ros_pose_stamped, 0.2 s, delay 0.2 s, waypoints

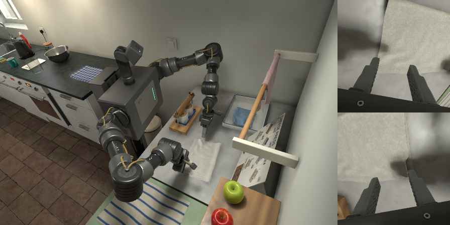R 411 -188 82, 6 36 -93, 0 -93 -36, 48. L 447 57 82, -7 -35 -93, 0 -94 35, 48. Base. Camera 701 -749 1026, -38 65 -66, 91 39 -14
right_pose: {position: {x: 0.4114, y: -0.1883, z: 0.0817}, orientation: {x: -0.983, y: 0.006, z: -0.029, w: 0.181}}
right_gripper: {position: 0.0477}
left_pose: {position: {x: 0.4468, y: 0.0572, z: 0.0818}, orientation: {x: 0.983, y: -0.006, z: -0.035, w: 0.179}}
left_gripper: {position: 0.0480}
base: {forward: 0.0000, left: 0.0000, turn_left: 0.000}

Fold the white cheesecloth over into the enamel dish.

right_pose: {position: {x: 0.3951, y: -0.1403, z: 0.0769}, orientation: {x: -0.991, y: 0.008, z: -0.082, w: 0.105}}
right_gripper: {position: 0.0507}
left_pose: {position: {x: 0.4951, y: 0.0095, z: 0.0759}, orientation: {x: 0.990, y: -0.008, z: -0.101, w: 0.100}}
left_gripper: {position: 0.0510}
base: {forward: 0.0002, left: 0.0000, turn_left: 0.000}
